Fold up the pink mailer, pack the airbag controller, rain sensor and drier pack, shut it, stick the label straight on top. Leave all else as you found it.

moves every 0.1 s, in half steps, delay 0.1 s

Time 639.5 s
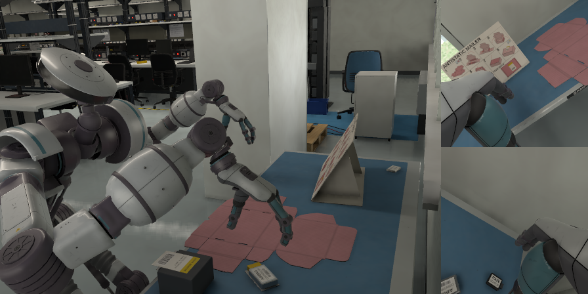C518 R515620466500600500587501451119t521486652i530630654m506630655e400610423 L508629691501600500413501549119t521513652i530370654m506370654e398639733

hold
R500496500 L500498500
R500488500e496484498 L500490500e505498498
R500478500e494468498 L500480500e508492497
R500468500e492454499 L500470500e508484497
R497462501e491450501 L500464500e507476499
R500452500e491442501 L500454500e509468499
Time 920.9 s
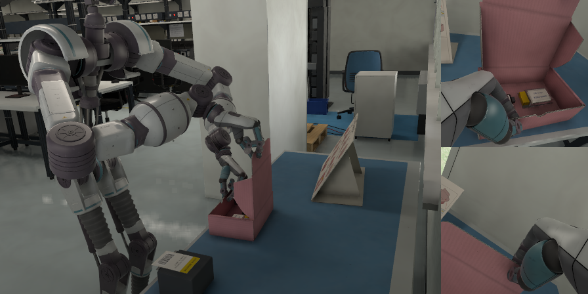C518 R520605562529595489588469464000t522550652i525567654m508554588e400572494 L496660604467577446408487538000t523449652i525433653m509445578e490572750

Rm500500496
R504500500i505473488m500500496
hold
Rm500500496
R502500501
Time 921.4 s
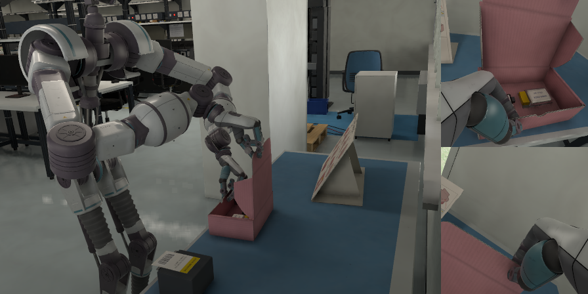C518 R521605562528595489588469464000t521550652i525567655m509554582e401572494 L496660604467577446408487538000t523449652i525433653m509445578e490572750

hold
Rm500502498
R497504503497500492500
R486508507491500479500
R474514511485500464500
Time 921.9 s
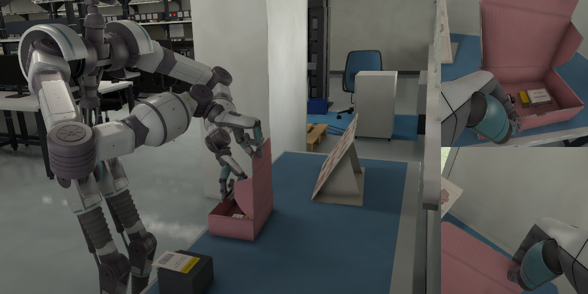C518 R520605562532594487587466465000t521550652i525567655m509556578e399574494 L496660604467577446408487538000t523449652i525433653m509445578e490572750

R464518514480500449500e440554504
R462526515478500442500e433564510
R462532515476500441500e436566515
R467540512477498445500e443566522
R472548510477500450500e453560524
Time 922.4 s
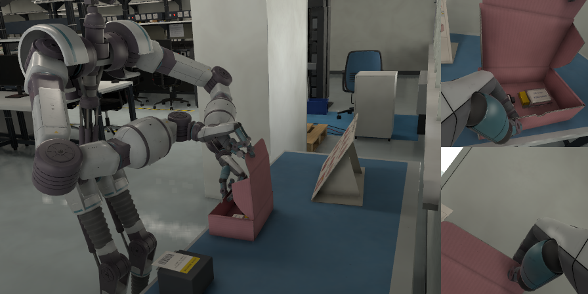C518 R513607565568568473563427474000t521552652i524569655m509556578e384588497 L496660604467577446408487538000t523449652i525432653m509445578e490572750

R479554509481500456500e465554527
R484558507486500464500e477544525
R492554503490498477500
R499546502
R502540501t502513495i503485494
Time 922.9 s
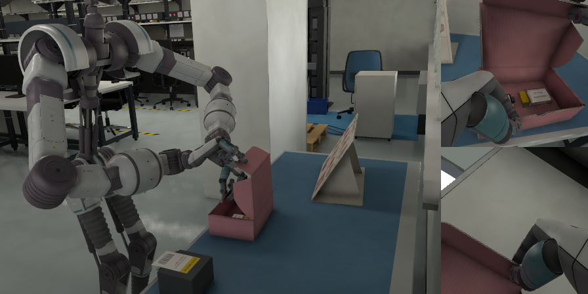C518 R508615567585540466537408484000t521552652i524569655m509556578e379597502 L496660604467577446408487538000t523449652i525433653m509445578e490572750

R497540503500500504500t500501500i500500501
R495540502501500509500t500501499i500501500
R499540502502500512500t500501499
R503538497504500512500i500496498e501502503
R506538496507500516500t500501499i501495498e504500502
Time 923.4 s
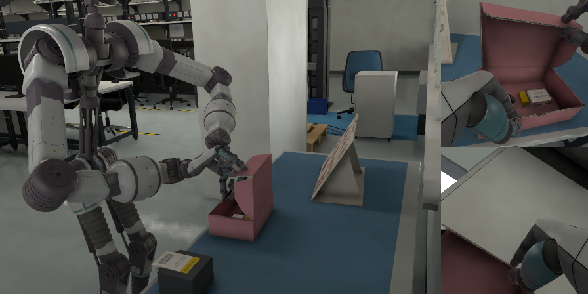C518 R507623568584543467540410484000t521548653i523577657m509556578e378599503 L496660604467577446408487538000t523449652i525433653m509445578e490573750

R511536494507502516500t500498499i500497498m500500501e506498500
R516534492506502517500t501493499i501498497m500500502
R522532489506500517500t501488499i500499496m500499505
R526528489505500515500t501486501i500505497m500499507
R529526488504500510500t500487501i499509497m500498510
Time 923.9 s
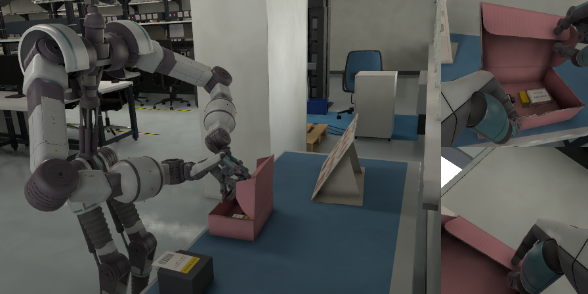C518 R510630566578554469550416480010t522538652i523581654m509556582e380599504 L496660604467577446408487538000t523449652i525433653m509445578e490572750

R528522490t500489501i499511498
R521516491i499508499m500500506
R511508494i499505501m500500504
R506504496
Ri500500502
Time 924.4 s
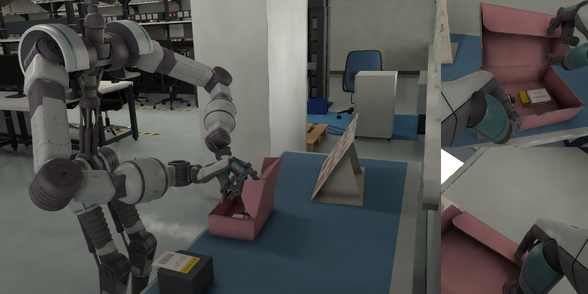C518 R514634565576557470553418479029t521525653i522596653m509554592e381599504 L496660604467577446408487538000t523449652i525433653m509445578e490572750

Ri500498501
Ri500497501
Ri500496501
Ri500495501
Ri500495500
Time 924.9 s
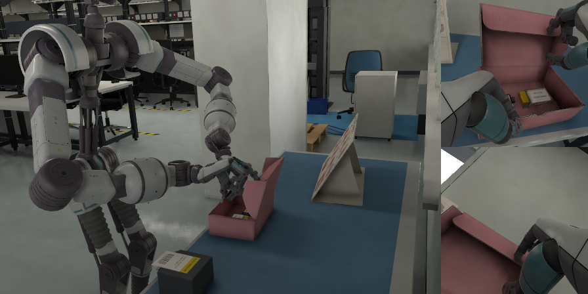C518 R514634565577557470553418479029t521525653i521595655m509554593e381599504 L496660604467577446408487538000t523449652i525433653m509445578e490572750

Ri501494500
hold
Ri501495500
Ri500495500
hold
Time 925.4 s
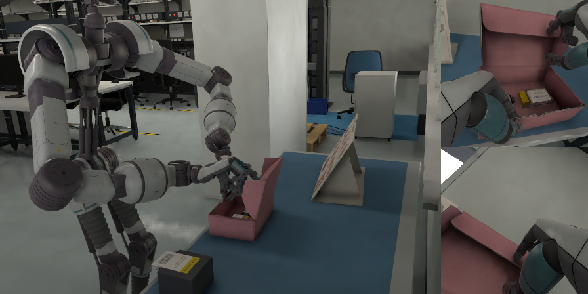C518 R514634565577557470553418479028t521525653i522592655m509554593e381599504 L496660604467577446408487538000t523449652i525433653m509445578e490572750

hold
Ri500496499
hold
R490496503500500504500t500501500i501495499
R464476515503500510500i500496499e487486484
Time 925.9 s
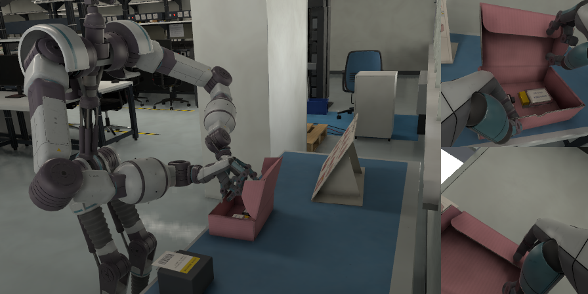C518 R514634565576557469553418479027t521525653i522590655m509554593e381599504 L496660604467577446408487538000t523449652i525433653m509445578e490572750

R444450521508500518500t500502500i500498500e483476474
R451426519513500531500t500503500i500497500m500500499e494462467
R469420513515500538500t500503500e513454468
R488422513514500536500t500501500i500499500e531452476
R504426510512500535500t500498500i500504500e541466491
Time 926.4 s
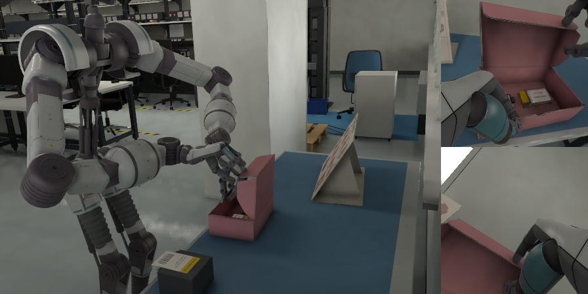C518 R504619569563574475568433472022t522528653i522586655m509554592e381590497 L496660604467577446408487538000t523449652i525433653m509445578e490573750

R521408506514500540500i499505500m500500501e556474501
R539396501518500546500t499500500i500502500e581458503
R559406492521500549500t500501500e602440505
R579436487520500551500e610434512
R587476494521500554500
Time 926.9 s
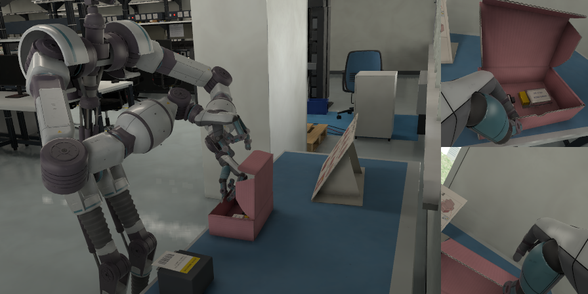C518 R511598569532594487587466465024t521527653i522589655m509554593e401579498 L496660604467577446408487538000t523449652i525433653m509445578e490573750

R584508501519500553500
R571536507518500546500
R554550505514500534500
R530558501510500519500
R512560498e498516510
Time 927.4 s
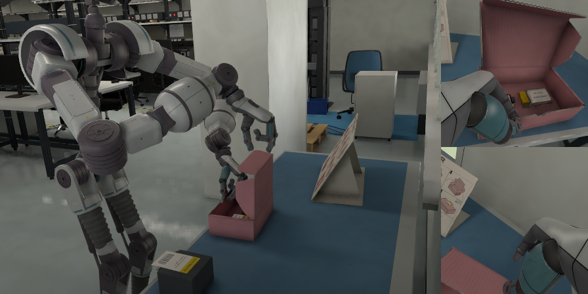C518 R527604570494600502593507463024t521527653i522589655m509554593e419576507 L496660604467577446408487538000t523449652i525433653m509445578e490573750

R501564498
R496562500
R490562504t500504500i500497500m500500499
R482552508499500497500t501509499i501491499m500500497
R467542512498500495500t502517497i502484497m500499496
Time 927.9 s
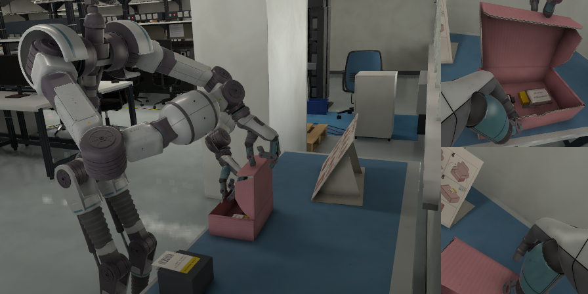C518 R526618571493600503593508463022t521528653i522588655m509554592e415582508 L496660604467577446408487538000t523449652i525433653m509445578e490572750

R460532514497500492500t502517496i502484496m500500496
R472520510t500493501i499506501m500501503
R490510504t499488502i498511502m500500503
Rt499487503i498513503m500500503
Rt499491502i499506501m499500501
